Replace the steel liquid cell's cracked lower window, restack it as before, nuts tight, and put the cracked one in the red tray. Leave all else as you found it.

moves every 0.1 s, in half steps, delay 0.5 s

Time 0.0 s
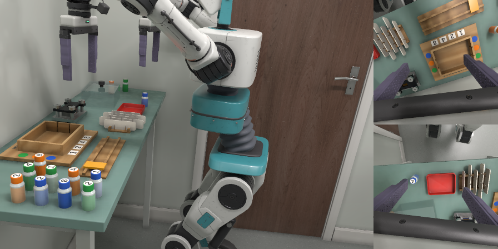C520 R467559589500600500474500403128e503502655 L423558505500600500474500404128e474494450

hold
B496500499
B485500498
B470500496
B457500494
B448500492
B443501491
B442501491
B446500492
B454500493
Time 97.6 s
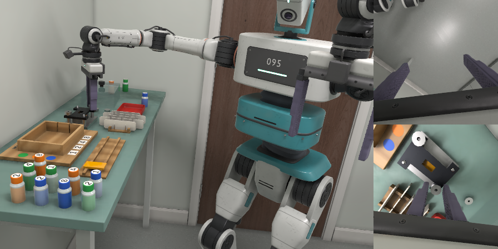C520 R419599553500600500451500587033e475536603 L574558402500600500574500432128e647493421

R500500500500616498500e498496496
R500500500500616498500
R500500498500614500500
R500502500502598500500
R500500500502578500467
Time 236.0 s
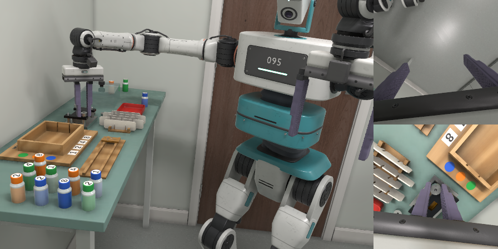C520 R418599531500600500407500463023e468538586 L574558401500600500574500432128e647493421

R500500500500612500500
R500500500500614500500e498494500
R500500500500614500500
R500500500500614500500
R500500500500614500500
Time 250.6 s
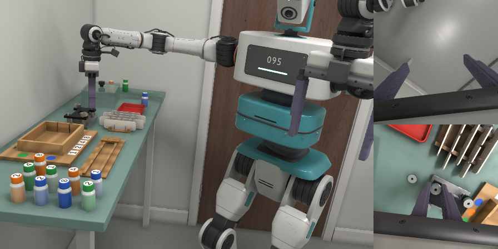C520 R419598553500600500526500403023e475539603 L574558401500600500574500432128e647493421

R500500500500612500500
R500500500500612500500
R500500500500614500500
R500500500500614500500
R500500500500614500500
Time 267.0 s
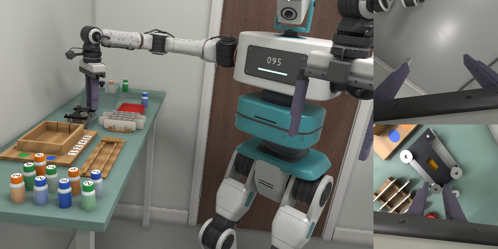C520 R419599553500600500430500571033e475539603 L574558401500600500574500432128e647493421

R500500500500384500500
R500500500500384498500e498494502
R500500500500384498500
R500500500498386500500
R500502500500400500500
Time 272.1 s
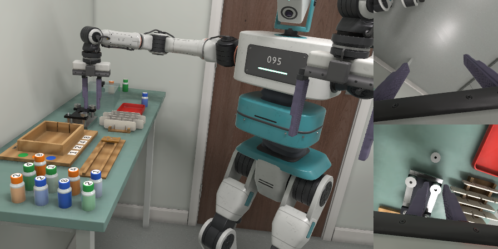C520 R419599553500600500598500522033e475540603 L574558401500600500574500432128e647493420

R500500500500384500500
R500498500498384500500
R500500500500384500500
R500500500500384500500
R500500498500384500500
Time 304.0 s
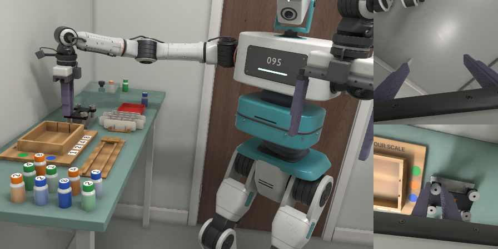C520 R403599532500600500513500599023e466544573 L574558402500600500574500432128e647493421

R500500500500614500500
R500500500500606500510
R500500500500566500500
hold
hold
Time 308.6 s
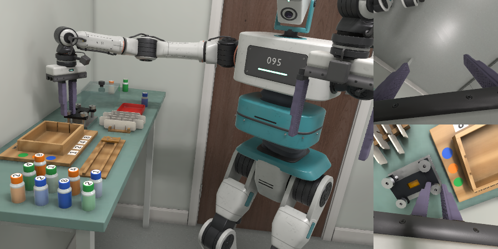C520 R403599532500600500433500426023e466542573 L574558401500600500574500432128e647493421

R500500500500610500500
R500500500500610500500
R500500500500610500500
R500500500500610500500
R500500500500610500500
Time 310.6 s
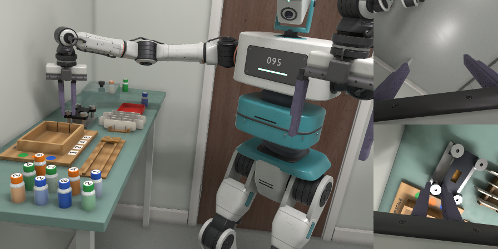C520 R403599532500600500597500524023e466545572 L574558401500600500574500432128e647493421

hold
hold
hold
hold
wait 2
R500484500
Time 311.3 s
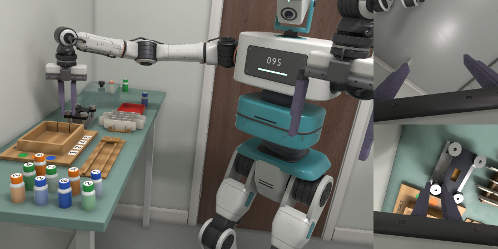C520 R403599532500600500598500520031e466545572 L574558401500600500574500432128e647493421

R504468504500502500540
R518466524500514500540
R531476545500526500540
R534492551500532498540
R529504542500530498540
R516506523500518498527
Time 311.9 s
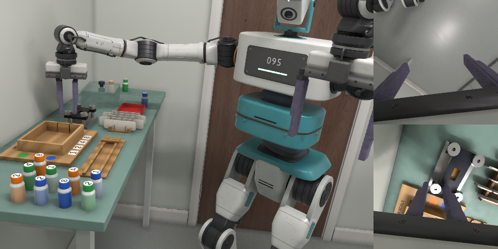C520 R403598532500600500598500519034e466545572 L574558401500600500574500432128e647493421

hold
hold
R500502500500500500500
hold
R500500500
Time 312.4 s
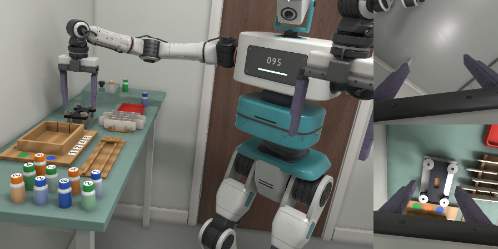C520 R411594543500600500600500495100e468545586 L574558402500600500574500432128e647493421

hold
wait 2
R500520500
R500540500
R500546500
R500544500
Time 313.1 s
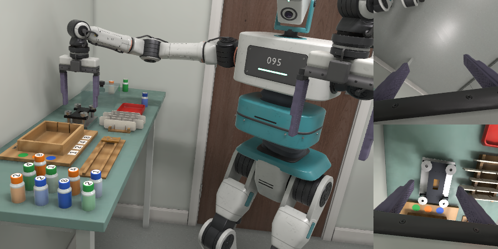C520 R411594543500600500600500494100e469545588 L574558401500600500574500432128e647493421

R500544500
R500542500
R500534500
R500520500500500500460
R500508500500500500460
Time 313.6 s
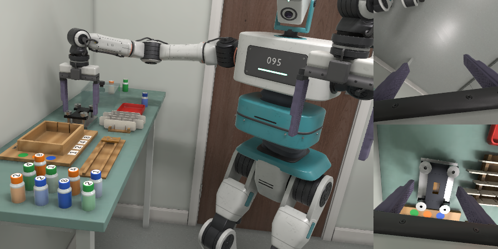C520 R411602542500600500600500494100e469547588 L574558401500600500574500432128e647493421

R500502500500500500460
hold
R500500500500500500460
R500500500500500500490
R500500500500500500490
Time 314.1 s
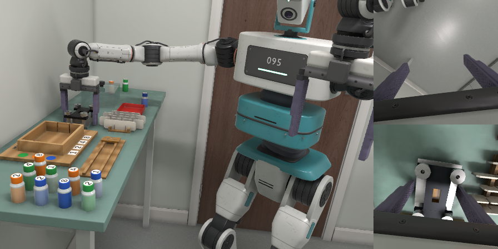C520 R411611542500600500600500494100e470549589 L574558401500600500574500432128e647493421

R500500500500500500490
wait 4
R500496500
R500490500
R500486500
R500482500
R500482500
R500484498500500502500
hold
hold
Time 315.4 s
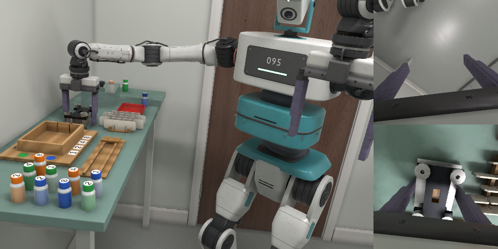C520 R411611542500600500600500494090e470549589 L574558401500600500574500432128e647493421

R489478511
R478470524500502500500
R469464534500504500500
R465474537500504502500
R461486539500506502500
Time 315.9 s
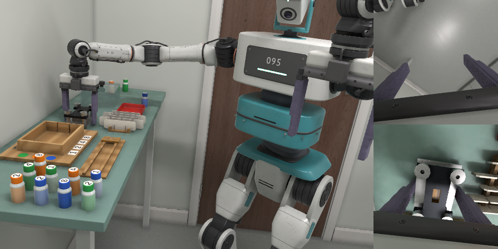C520 R411610543500600500600500494090e470549589 L574558401500600500574500432128e647493421

R463496537
R469504534500504500500
R476508526
R487510515
R496516502502500502510
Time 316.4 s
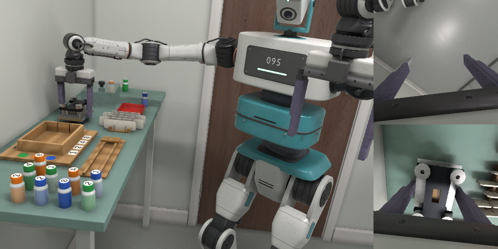C520 R404606550500600500600500492090e469547587 L574558401500600500574500432128e647493421

R502508498502500502509
hold
hold
R502504502
hold
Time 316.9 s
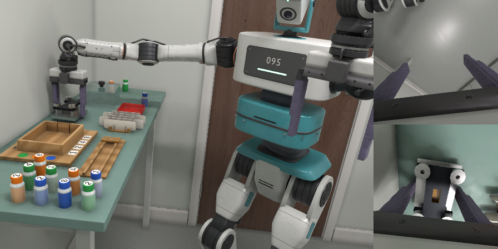C520 R396609558501600500599499489090e467547581 L574558402500600500574500432128e647493421

hold
hold
hold
hold
R500488500
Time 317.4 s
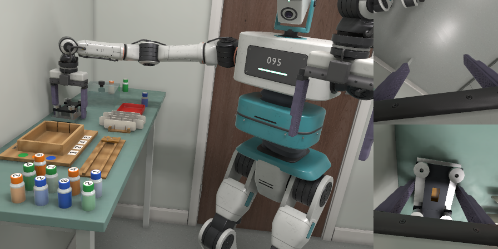C520 R396611557500600500599500489099e468548582 L574558401500600500574500432128e647493421

R500474500
R500466500
R500464500
R500464500
R500464500
R500464500
R502466494500498500460
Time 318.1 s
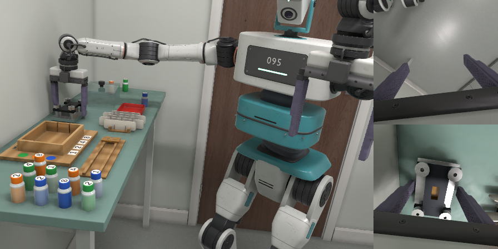C520 R397607558500600501599500489099e467547582 L574558401500600500574500432128e647493421

R522470474500488500460
R544474451500474500460
R568484431500452500500
R583494414498434498500
R590500407498428496464
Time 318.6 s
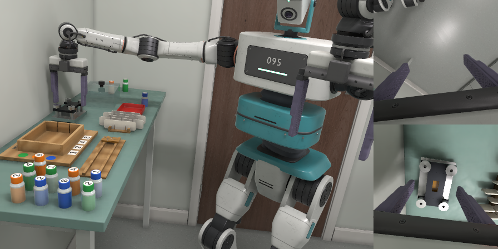C520 R397597557500600500599500489099e467543581 L574558401500600500574500432128e647493421

R590502405500426496500
R592502405500426498500
R590502405498426498500
R588500405498426498500
R584504408500426498500e492504453
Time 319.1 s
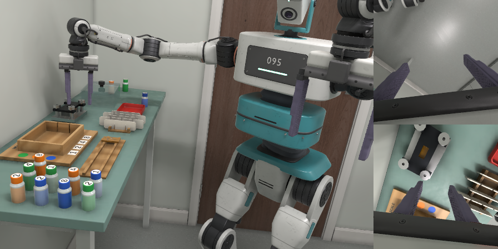C520 R413592540499600500595501530059e469544587 L574558402500600500574500432128e647493421

R572520424500426498500e493500459
R557536442498430498500e497510468
R533546465498446498500
R515548483498464498500
R504530494498482498500
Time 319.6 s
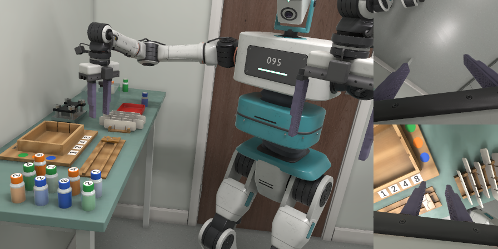C520 R437593514499600500552500585046e467547581 L574558402500600500574500432128e647493421

hold
hold
hold
hold
hold
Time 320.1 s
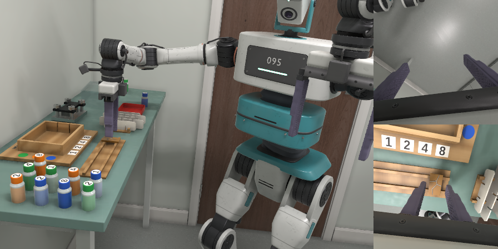C520 R448603502500600500503500600046e467550573 L574558401500600500574500432128e647493421

hold
R500514500
R500526500
R500522500
R500512500502500502482
R500506500
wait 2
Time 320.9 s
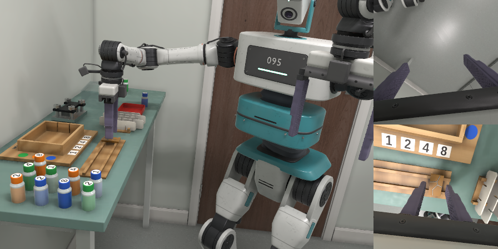C520 R448604502500600500503500600046e467551574 L574558401500600500574500432128e647493421

hold
hold
R500484500
R500466502
R501444514
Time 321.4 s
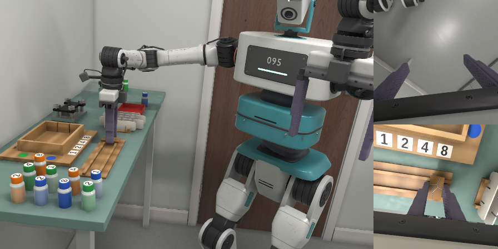C520 R448608502499600501503499600031e467552574 L574558401500600500574500432128e647493421

R501430532
R501446560
R503472587500500498500
R503490609
R504496621500502498500
R506500625
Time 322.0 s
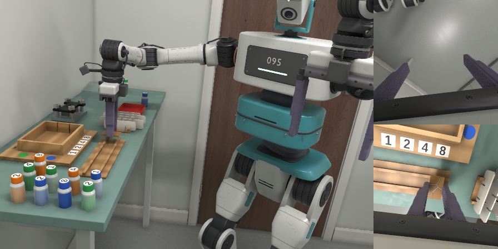C520 R448601503499600500503500600031e467550574 L574558401500600500574500432128e647493421

R504500625
R504498625
R504498627500502500500
R504500627e588448579
R504502623
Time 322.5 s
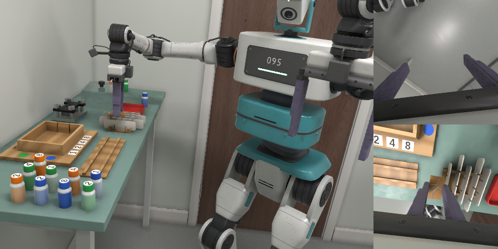C520 R449593528500600500503500600031e473543598 L574558401500600500574500432128e647493421

R503510611502502500500
R503524593
R501536558
R502540528
R501524510
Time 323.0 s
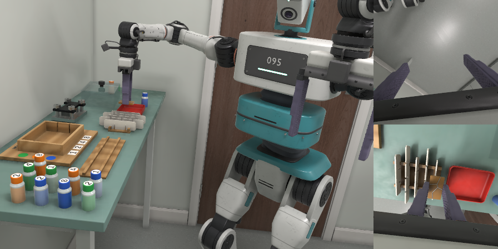C520 R450593560500600500504501600031e495528625 L574558401500600500574500432128e647493421

R500506502
hold
hold
hold
R500500500
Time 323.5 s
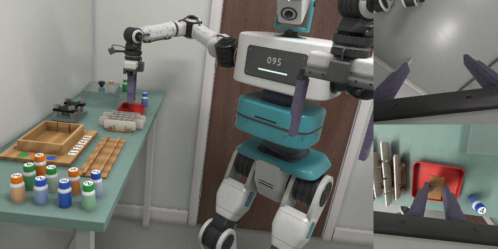C520 R452600584500600500505500600031e508522633 L574558402500600500574500432128e647493421

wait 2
R502514500
R502530500
R502536500
R502532500e496508500
R500522500
R500514500500500500515
R500508502
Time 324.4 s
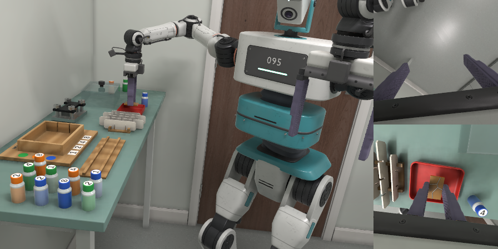C520 R452601585499600500505500600031e508522633 L574558401500600500574500432128e647493421

hold
hold
hold
hold
hold
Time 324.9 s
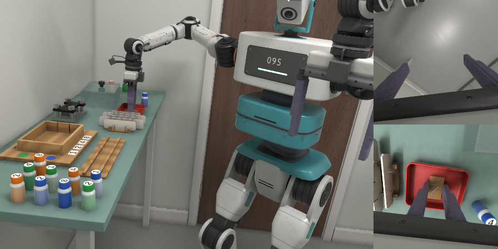C520 R452610585500600500505500600031e507523632 L574558401500600500574500432128e647493421

hold
R500478500
R500456500
R502442500
R502432498
R513416493e512498505
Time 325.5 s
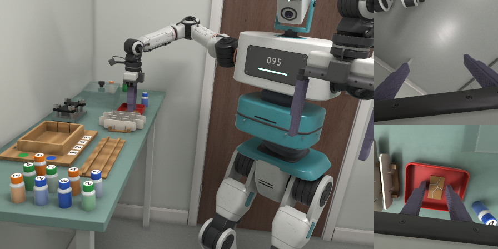C520 R452610585500600500505500600046e507523632 L574558401500600500574500432128e647493421

R527406486e513500507
R548422478e515498507
R563448471
R558476473
R544494479
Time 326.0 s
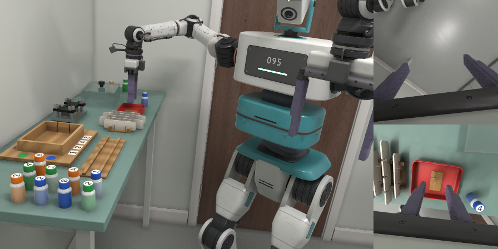C520 R452595584500600500505500600046e509522633 L574558401500600500574500432128e647493421

R523500488
hold
hold
hold
hold
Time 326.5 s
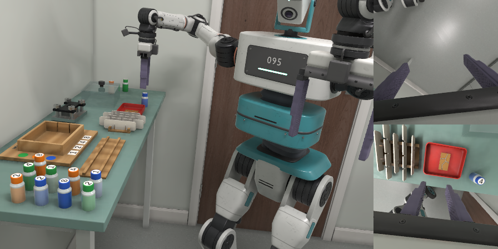C520 R466580578499600501505499600046e514521635 L574558401500600500574500432128e647493421

hold
hold
hold
hold
hold
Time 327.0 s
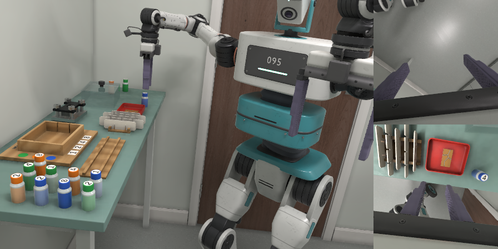C520 R468580577500600500505500600046e514521635 L574558401500600500574500432128e647493421

hold
hold
hold
hold
hold
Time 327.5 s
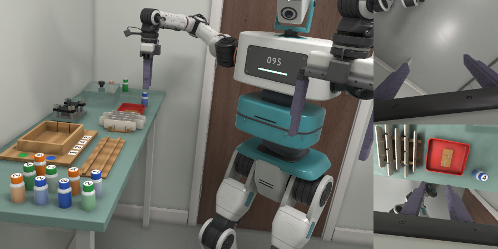C520 R468580577500600500505500600046e514521635 L574558401500600500574500432128e647493421

done
